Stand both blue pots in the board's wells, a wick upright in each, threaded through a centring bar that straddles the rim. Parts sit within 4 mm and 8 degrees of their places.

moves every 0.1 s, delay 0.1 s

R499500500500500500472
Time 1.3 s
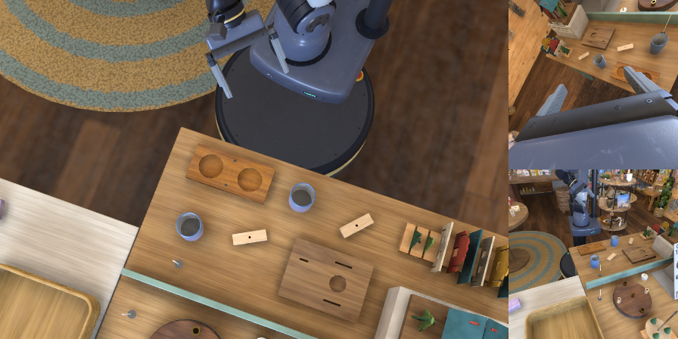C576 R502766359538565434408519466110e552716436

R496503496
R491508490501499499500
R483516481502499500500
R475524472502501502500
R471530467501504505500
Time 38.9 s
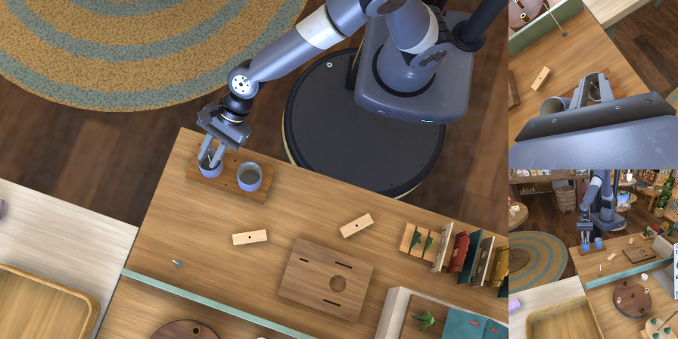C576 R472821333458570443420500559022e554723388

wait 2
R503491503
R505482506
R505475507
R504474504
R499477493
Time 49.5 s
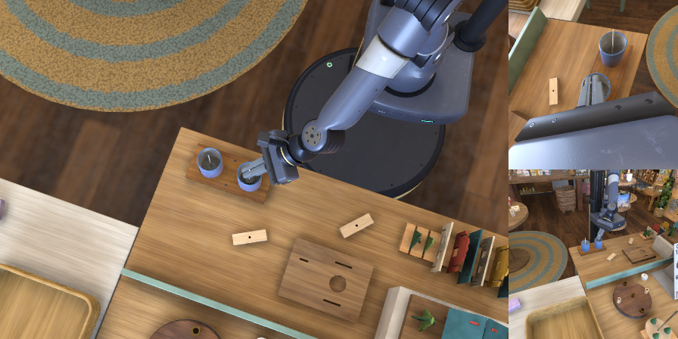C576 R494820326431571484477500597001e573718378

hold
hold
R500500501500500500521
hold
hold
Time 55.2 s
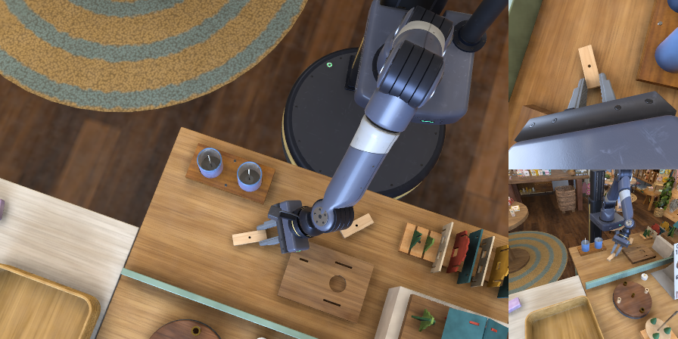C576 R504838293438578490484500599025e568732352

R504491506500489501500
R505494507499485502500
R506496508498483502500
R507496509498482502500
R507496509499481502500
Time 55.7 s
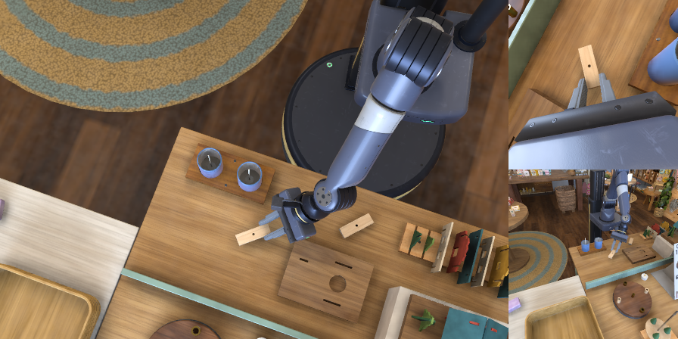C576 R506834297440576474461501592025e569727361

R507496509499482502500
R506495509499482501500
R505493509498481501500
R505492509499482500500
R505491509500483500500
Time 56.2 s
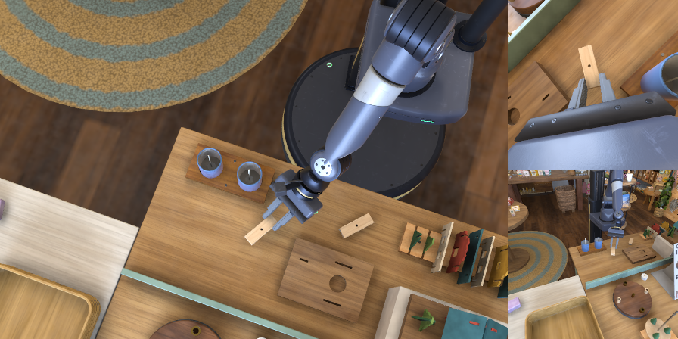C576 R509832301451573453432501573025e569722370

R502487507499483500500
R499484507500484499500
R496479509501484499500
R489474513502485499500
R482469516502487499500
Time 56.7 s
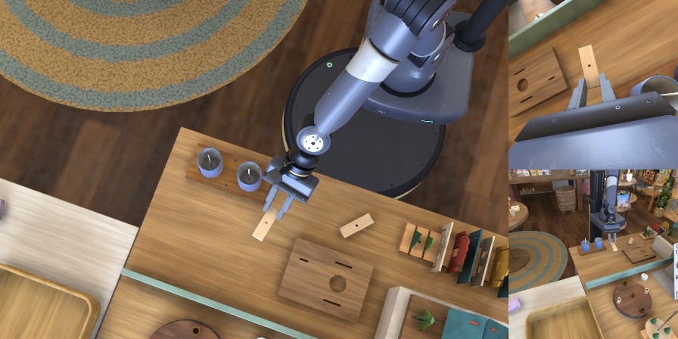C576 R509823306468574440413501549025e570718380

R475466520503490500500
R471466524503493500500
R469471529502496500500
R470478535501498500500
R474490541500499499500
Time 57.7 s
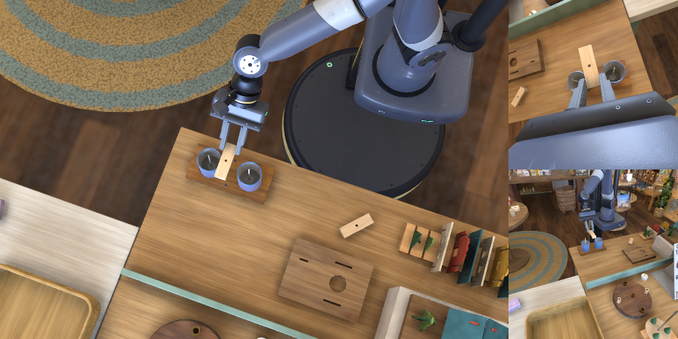C576 R485808339478577440406500535025e565718394

R498502507
R500501502
hold
hold
hold
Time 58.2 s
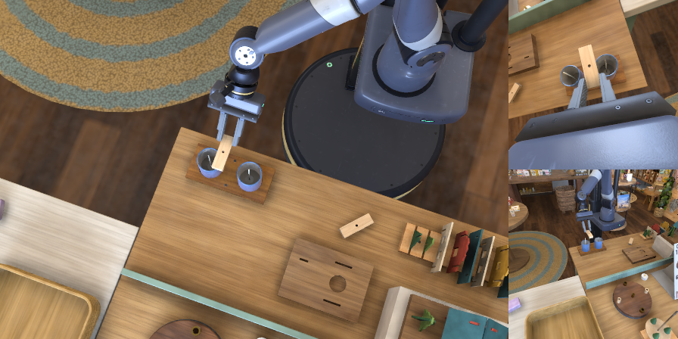C576 R484809342478577441406500535025e564718395

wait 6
R492501500
R483504500
R479507500
R482508500500501500500
R490508500
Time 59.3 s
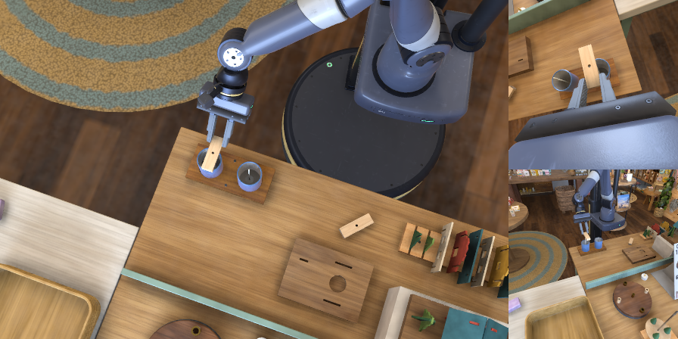C576 R477812342478577441406500535025e557721394

R497507500
R500506500
R501506500
R501504500
hold
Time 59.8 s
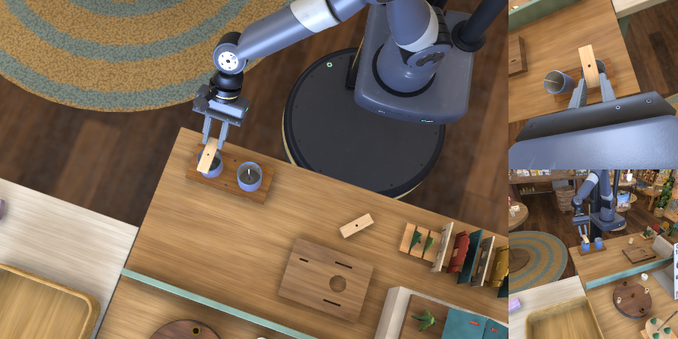C576 R476815342478577441406500535025e555722393

hold
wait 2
R500506500
R500513499
R500514499
R501511500
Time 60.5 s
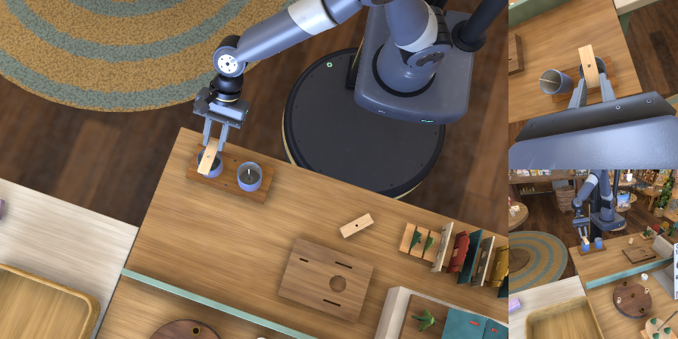C576 R476820342478577441406500535025e553723393

R501508500
R500506500
hold
hold
R501500500
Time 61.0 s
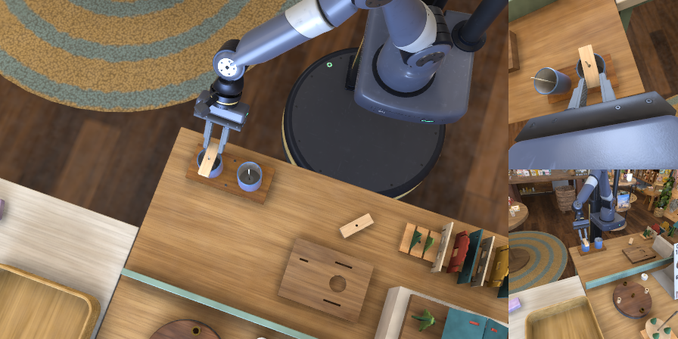C576 R476822342478577441407500535025e551724392

hold
hold
R501500500500500500515
hold
hold
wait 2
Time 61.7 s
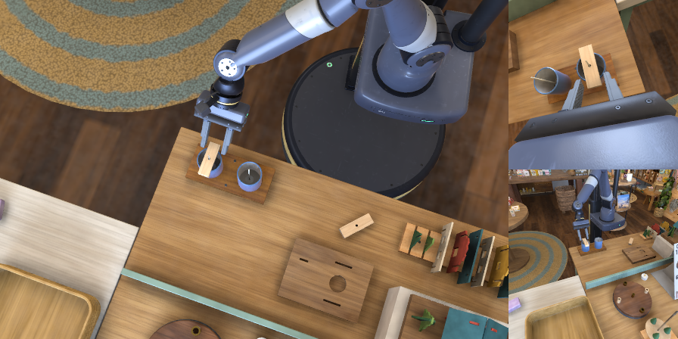C576 R476822341478577441407500535040e551724392

hold
R500490500
R501480500
R505476501500501500500
R512479501500502500500
R526486501500504501500
R541496501500507501500
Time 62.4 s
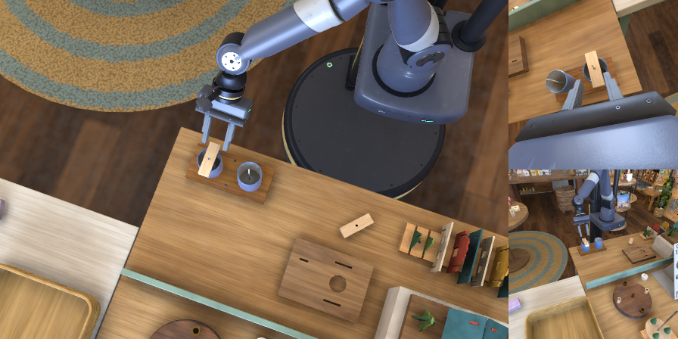C576 R478814342477577441407500537040e558720393

R549506498500508500500
R550515495500508500504
R549521492500508500500
R548523489500509499500
R546524486500509498500
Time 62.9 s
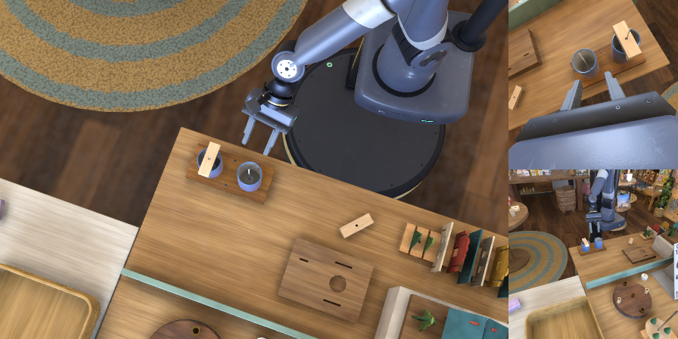C576 R505820340467577445414500551044e578714395

R545523483501509498500
R543520482502508499500
R542517482502508499500
R540513483502509498500
R538510482502509498500
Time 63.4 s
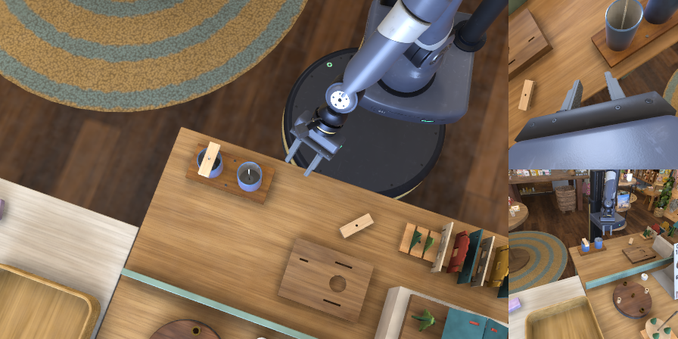C576 R529831331460579453424500565044e584714390

R538505480502509498500
R538501479502509498500
R541497478501509498500
R543494477501510497500
R545490476502511497500
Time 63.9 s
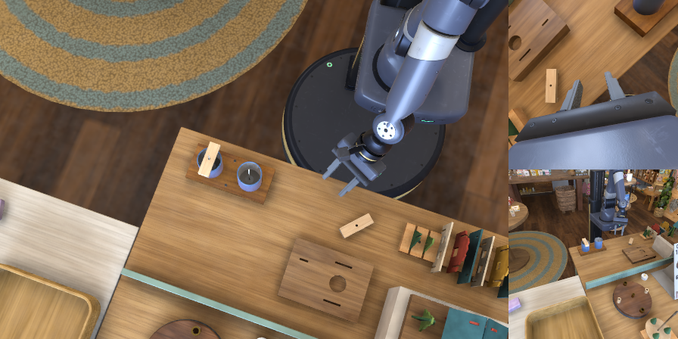C576 R550832320455582463437500578044e591714385

R545487475502510497500
R540486478502509497500
R534486482502508497500
R524490487501505498500
R515493491500503498500
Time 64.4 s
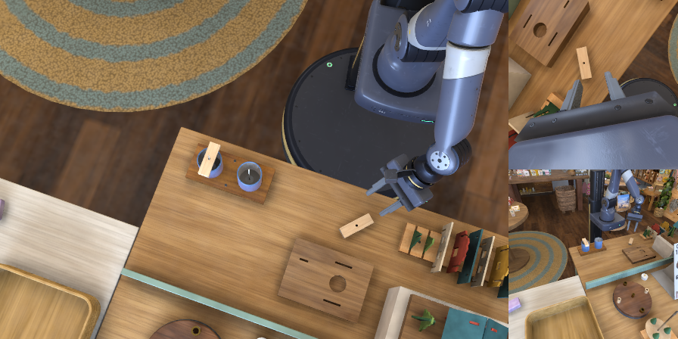C576 R572825309454585475451500587044e597714381

R506496495
hold
R500500500500500500500
hold
hold
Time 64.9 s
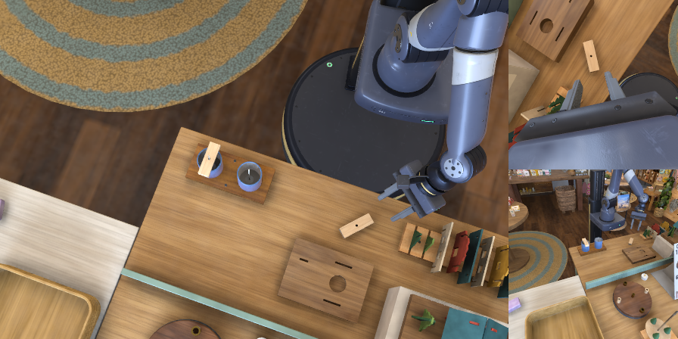C576 R575824307454586476453500588044e597715381

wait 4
R499500501
R498500501
hold
hold
hold
R496507499
R492515497500501500500
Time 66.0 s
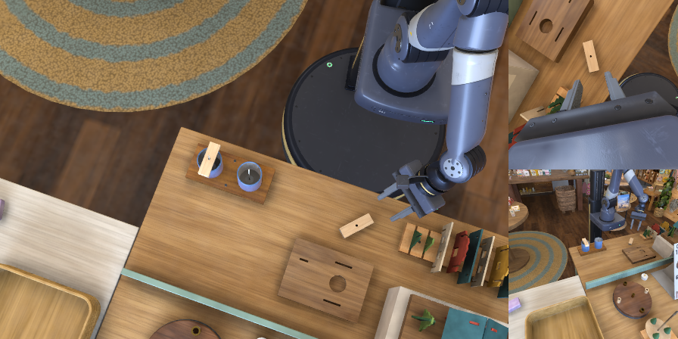C576 R575824307454586475453500588044e597715380

R487524495500502500500
R485528493500502500500
R486527494
R489522495
R492515497
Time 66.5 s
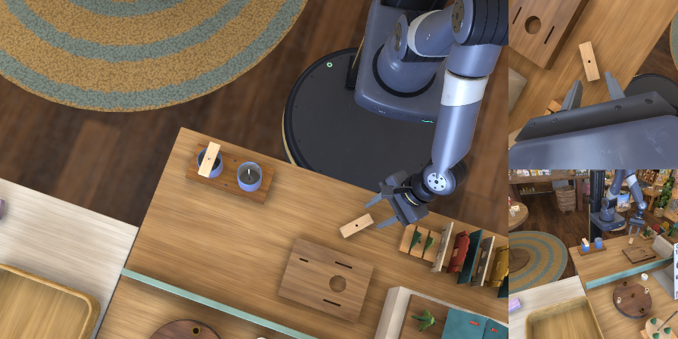C576 R568837304454586477455500589044e595720366

R494509498
hold
R499501500
hold
hold
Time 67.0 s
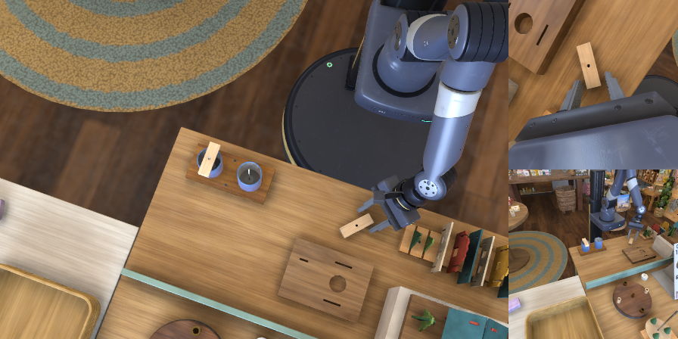C576 R566841303454586477455500589044e594721363

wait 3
R500499501500500500460
R500499501500500500460
R499500501500500500460
R499500501
hold
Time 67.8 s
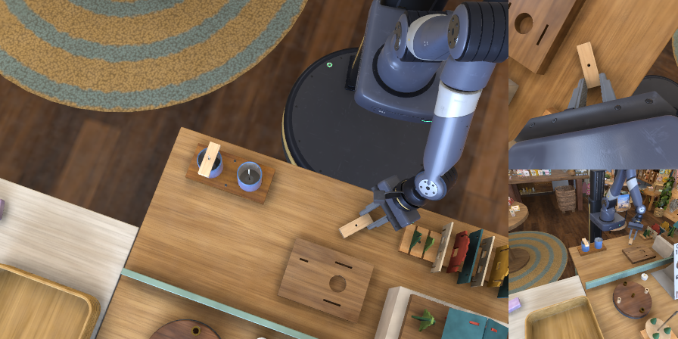C576 R566841303454586477455500589026e594721363

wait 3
R499492501
R498484503500498500500
R493481510500493500500
R487484517499488501500
R482488522498485502500
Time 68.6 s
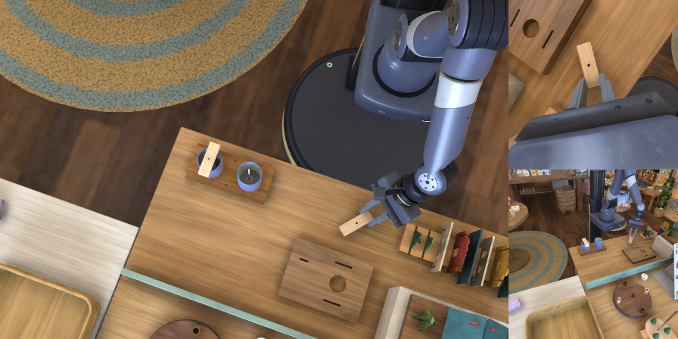C576 R564835306455585474449500586025e593717373

R480492524497484503500
R479495524496484503500
R478496522496484503500
R480498518497486503500
R483499516498487502500
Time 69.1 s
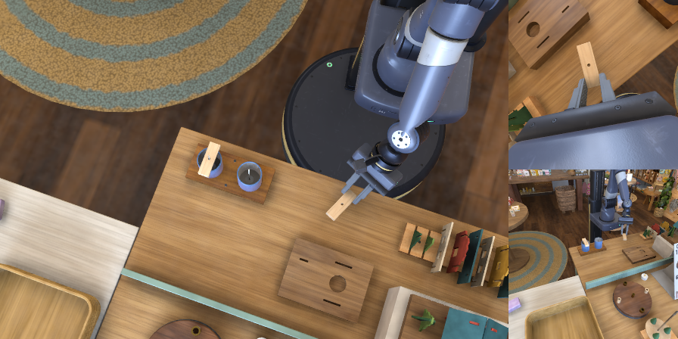C576 R553831317461581456426501567025e590713387

R484500513499489501500
R484500512500490501500
R484500511500491500500
R484499511501491499500
R483499510502491499500
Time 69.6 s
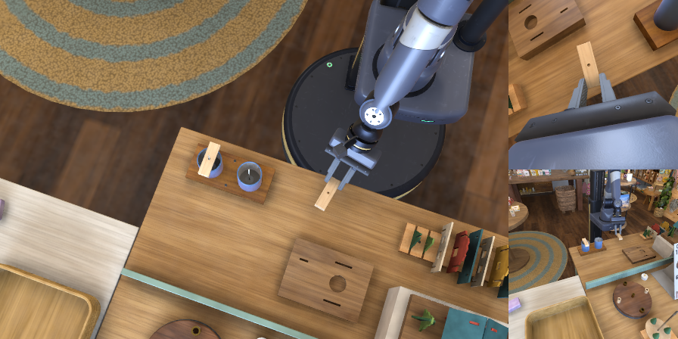C576 R544832324470580448414501551025e586713391

R481497511503492499500
R478494511504492498500
R474489510504492498500
R468483509504493499500
R464476508503495499500
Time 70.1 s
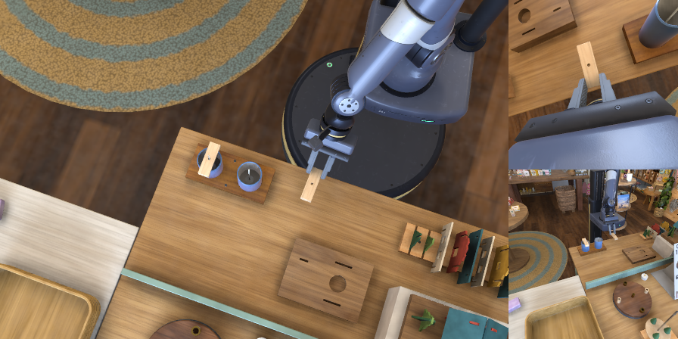C576 R532828329480584449407501537025e583713393

R461471508502497500500
R461470507502499500500
R466474506501501500500
R471478505
R480485504500501501500
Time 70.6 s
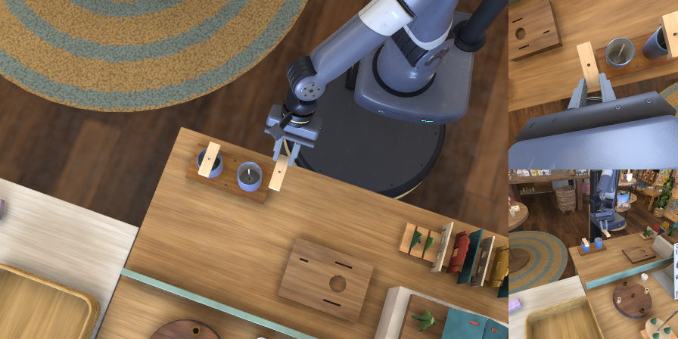C576 R513813333483586451406500534025e581713395

R487491502
R494496501500501500500
hold
hold
hold
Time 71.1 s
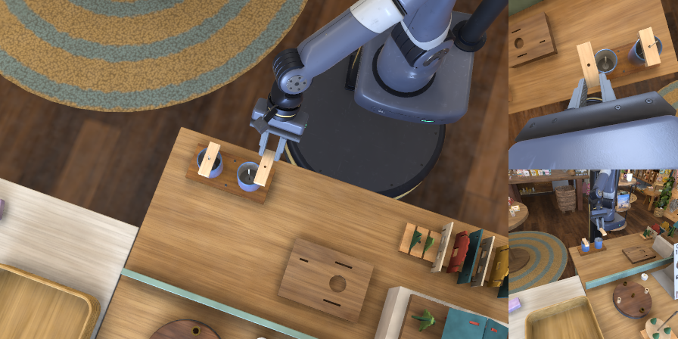C576 R508810334482586451406500535025e580714395

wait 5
R500500499
hold
hold
hold
R494501501
R487502501
R482504500
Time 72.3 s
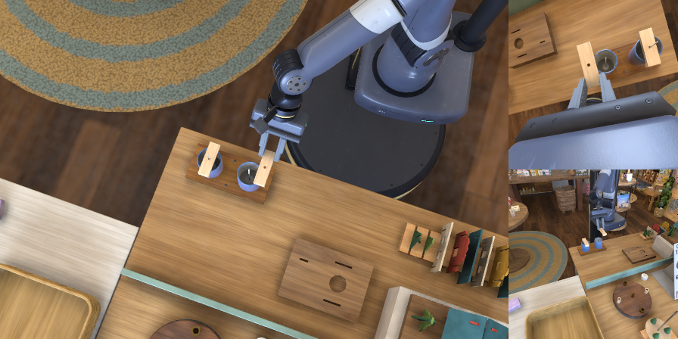C576 R506810334482586451406500535025e578714394

R481505500
R486506500
R492507501
R497506501
R499506500
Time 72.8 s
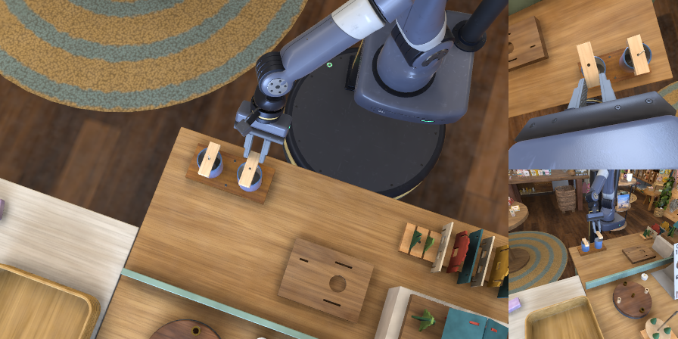C576 R499813334482586452406500535025e571716392

R500505500
R501504500
R501502501
hold
R500500500
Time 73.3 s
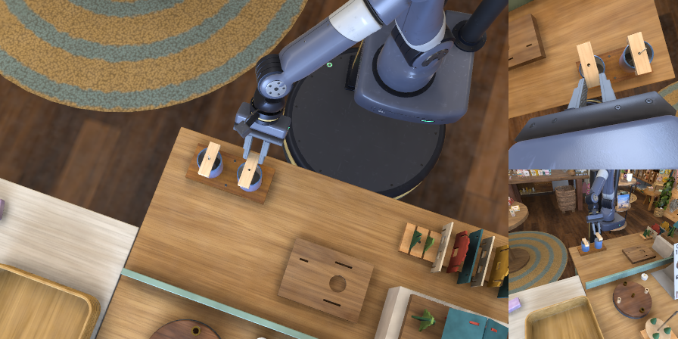C576 R499815334482585451406500535025e571716391

hold
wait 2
R501507500
R501514499
R501515499
R501511500
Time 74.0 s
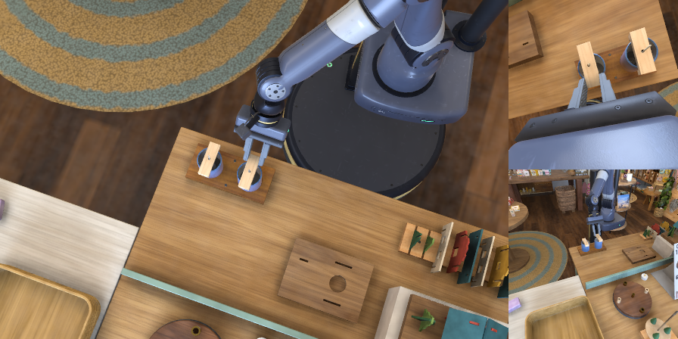C576 R499820333482586452406500535025e568717390

R501508500
R500506500
R500503500
hold
hold
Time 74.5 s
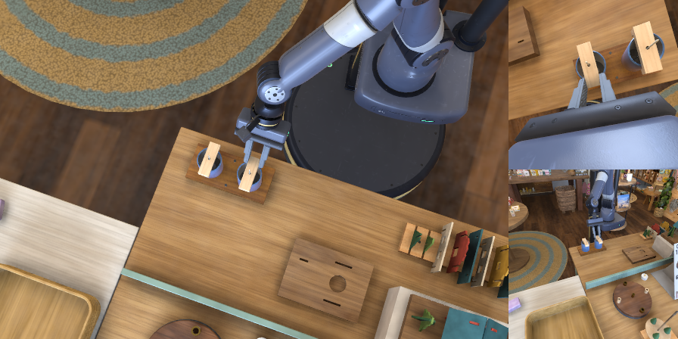C576 R499823333482585451406500535025e567718389

hold
hold
R500500500
hold
hold
hold
R500500500500500500515
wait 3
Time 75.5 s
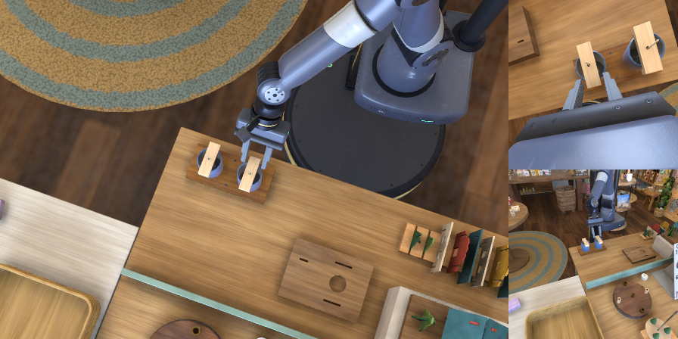C576 R499823333482585451406500535040e567718389

R500496501
R501489502
R502479504
R504469509
R505464514
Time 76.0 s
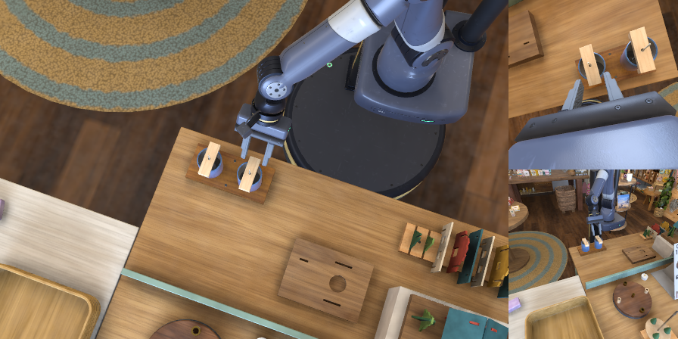C576 R500814335482585451406500535040e572715392

R507464519
R508469521
R508476520
R507484517
R505489512
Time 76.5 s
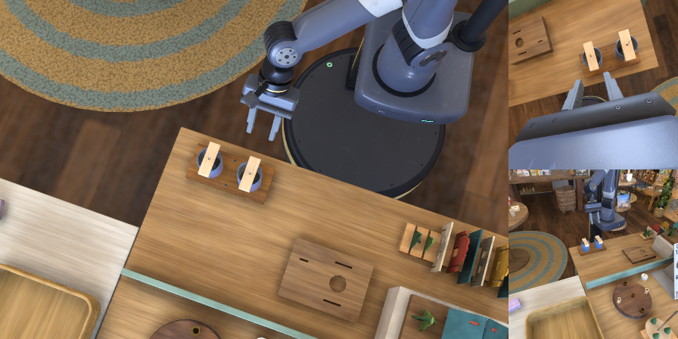C576 R504800345481585451406500535040e585713399

R503494507
R501497503
hold
hold
hold
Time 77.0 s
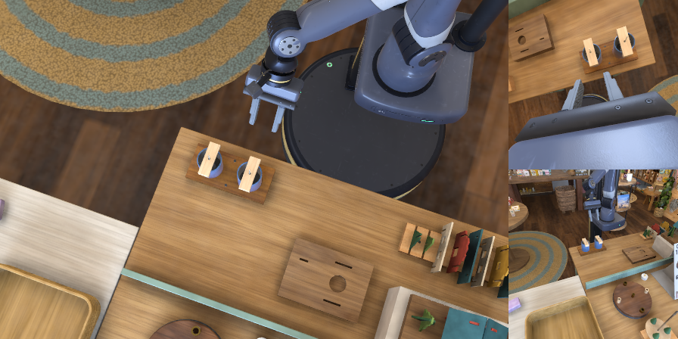C576 R504798347482585451406500535040e587712400

hold
hold
hold
hold
hold
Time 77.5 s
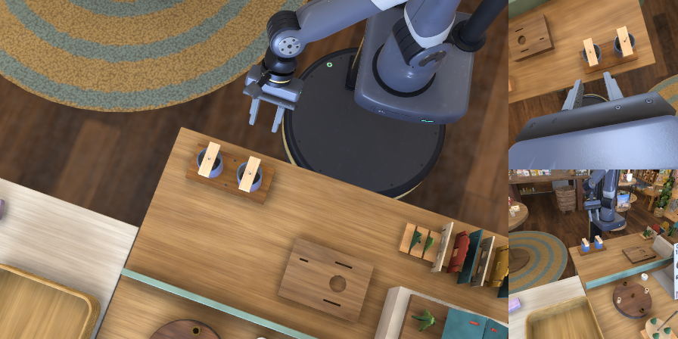C576 R504798347482586452406500535040e587712400

hold
hold
hold
hold
hold
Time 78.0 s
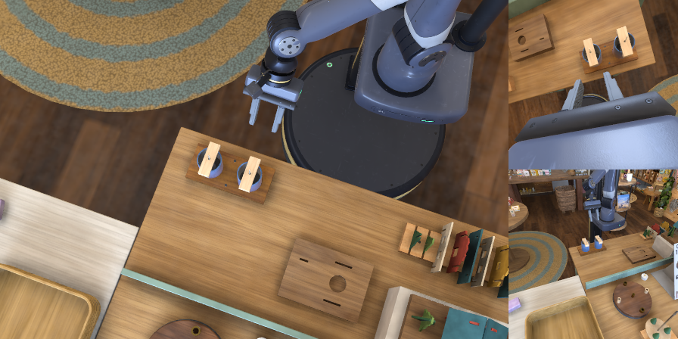C576 R504798347482586452406500535040e587712400

done
